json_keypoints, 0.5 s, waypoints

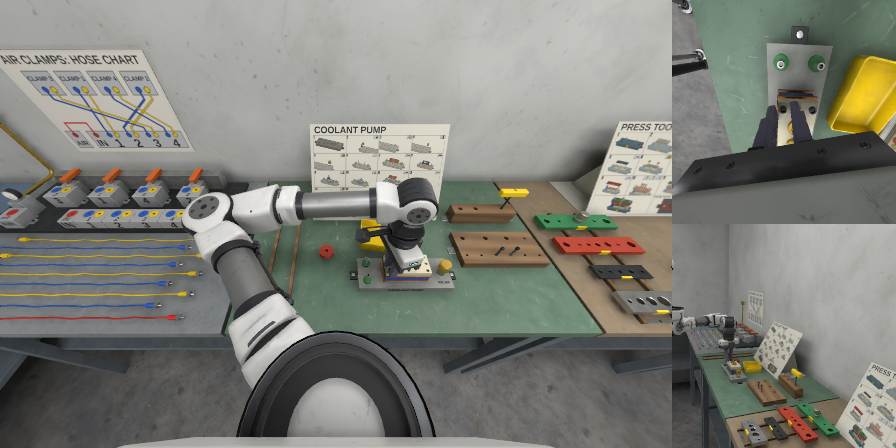R 535 -137 81, 0 0 -100, 96 27 0, 19. Base. Head 0 49. Camera 248 0 571, 66 0 -75, 0 -100 0
{"arm": {"points": [535.4, -137.7, 200.5, 516.9, -142.6, 80.5, 554.1, -132.2, 80.5]}, "base": [0.0, 0.0, 0.000], "head": [0.001, 0.850]}

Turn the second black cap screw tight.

{"arm": {"points": [535.7, -137.1, 200.9, 532.2, -155.8, 80.9, 538.8, -117.7, 81.0]}, "base": [0.0, -0.2, 0.000]}
